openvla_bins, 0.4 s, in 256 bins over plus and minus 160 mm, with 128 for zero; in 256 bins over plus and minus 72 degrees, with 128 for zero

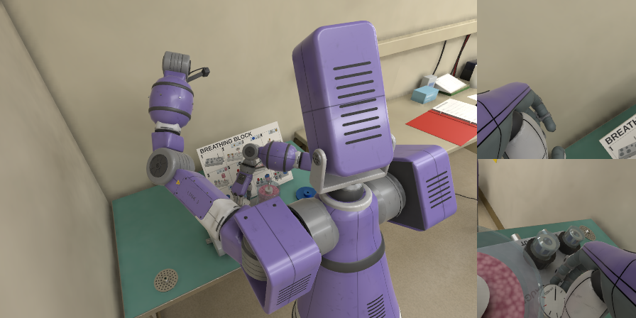R 25 185 1111, 9 79 60, -58 54 -62, 46, tips 14 16 124, 23 78 126, 5 76 125, -10 43 56. L -190 -167 936, 7 79 61, 43 53 -73, 12, tips 17 -28 106, 17 -66 108, 6 -43 74, -10 -41 66. Base. Camera 910, -7 -79 -61

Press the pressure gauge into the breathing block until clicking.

128 127 127 128 128 128 151 128 126 128 128 129 128 128 130 128 128 127 134 128 128 128 128 128 128 33 128 128 128 128 128 128 128 128 128 128 128 128 128 128 128
